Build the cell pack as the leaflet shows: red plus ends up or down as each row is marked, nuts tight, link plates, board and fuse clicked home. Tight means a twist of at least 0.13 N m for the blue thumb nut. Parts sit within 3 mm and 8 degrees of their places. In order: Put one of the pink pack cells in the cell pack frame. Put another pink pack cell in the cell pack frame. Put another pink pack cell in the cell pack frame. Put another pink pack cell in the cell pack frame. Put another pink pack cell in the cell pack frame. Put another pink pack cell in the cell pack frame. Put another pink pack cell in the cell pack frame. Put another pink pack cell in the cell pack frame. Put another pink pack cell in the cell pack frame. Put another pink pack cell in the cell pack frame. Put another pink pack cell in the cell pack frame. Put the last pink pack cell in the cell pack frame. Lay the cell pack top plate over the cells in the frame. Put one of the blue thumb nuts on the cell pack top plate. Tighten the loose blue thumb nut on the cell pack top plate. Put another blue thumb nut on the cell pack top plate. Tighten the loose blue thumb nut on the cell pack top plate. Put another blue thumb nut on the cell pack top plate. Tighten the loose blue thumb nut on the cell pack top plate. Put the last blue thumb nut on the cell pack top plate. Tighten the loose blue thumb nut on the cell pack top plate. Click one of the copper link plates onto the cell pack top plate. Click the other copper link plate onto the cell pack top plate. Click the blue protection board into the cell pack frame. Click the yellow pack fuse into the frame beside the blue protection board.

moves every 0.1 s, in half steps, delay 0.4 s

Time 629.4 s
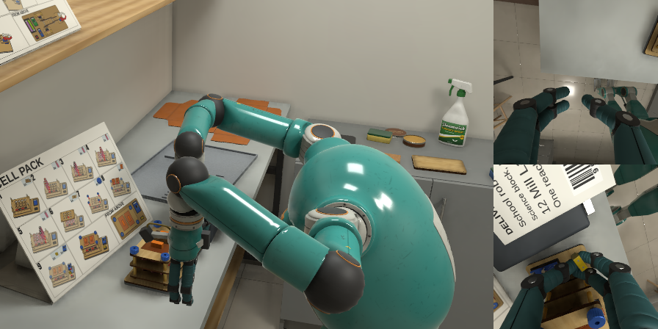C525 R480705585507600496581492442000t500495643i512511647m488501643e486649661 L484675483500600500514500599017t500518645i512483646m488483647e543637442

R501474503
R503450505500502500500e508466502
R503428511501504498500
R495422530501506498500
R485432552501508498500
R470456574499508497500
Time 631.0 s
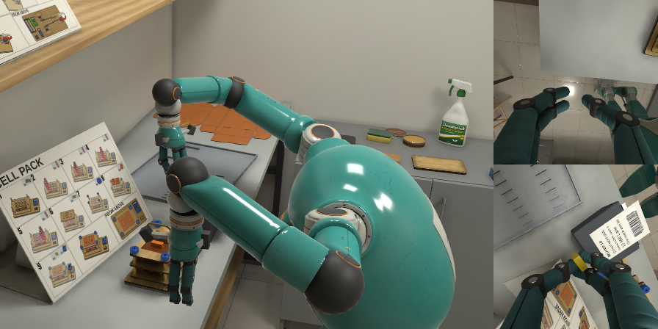C525 R462685625511599494572488431000t500495643i512511647m488501643e502642685 L484675483500600500514500599017t500518645i512483646m488483647e543637441

R458562585501508498500
R466558571502506501500
R475552551502504501500
R487544527
R495538509
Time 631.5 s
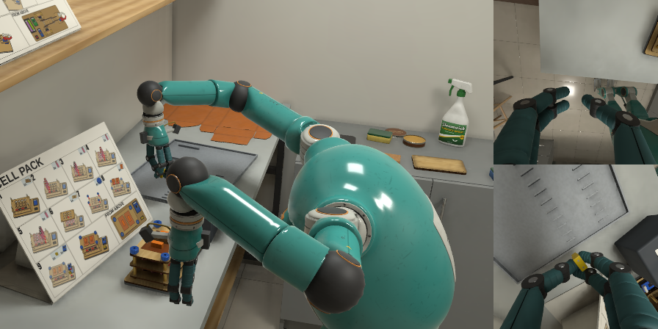C525 R450697652513599493565486426000t500495643i512511647m488501643e507648692 L484675483500600500514500599017t500518645i512483646m488483647e543637441

R499526502
R500516500
hold
R501502498
hold
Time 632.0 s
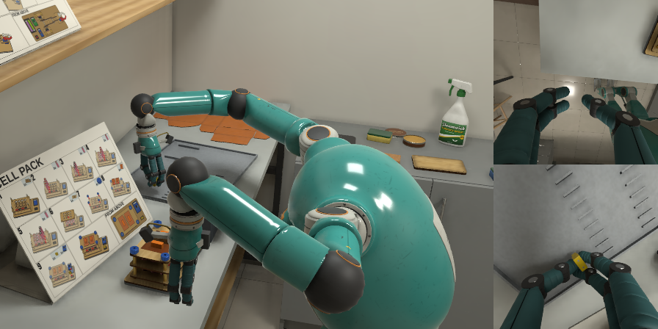C525 R445710664514599493563486423000t500495643i512511647m488501643e507654693 L484675483500600500514500599017t500518645i512483646m488483647e543637441

R500500500500502500500
hold
hold
hold
R500502500
